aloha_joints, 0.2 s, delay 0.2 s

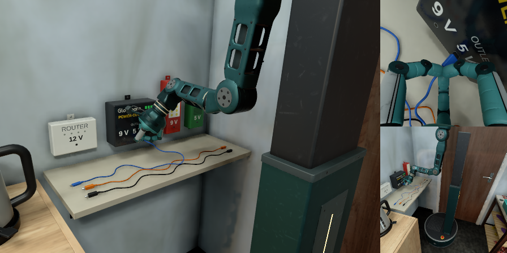R joints -1 1 92 38 -78 49, 497 79 88, 61 4 -79, 38 -89 24, 0, tips 0 -9 137, 5 3 135, -8 5 137. Torso joints 837. Base. Camera -363 542 433, 75 -60 -29, -62 -79 5
[-0.021, 0.019, 1.598, 0.660, -1.370, 0.847, 0.00, 0.000, -0.009, 0.137, 0.005, 0.003, 0.135, -0.008, 0.005, 0.137, 0.837, 0.000, 0.000, 0.000]

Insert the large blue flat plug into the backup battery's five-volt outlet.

[-0.022, 0.058, 1.552, 0.660, -1.362, 0.844, 0.09, 0.000, 0.010, 0.121, -0.016, -0.009, 0.114, 0.015, -0.008, 0.113, 0.837, 0.000, 0.000, 0.000]
